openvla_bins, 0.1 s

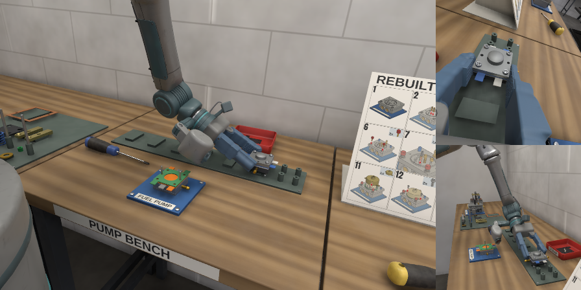R 78 44 700, 76 64 -6, -38 37 -85, 55. Base. Camera 372, 7 -90 -43

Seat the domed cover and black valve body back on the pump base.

128 124 126 128 128 128 131 128 128 128
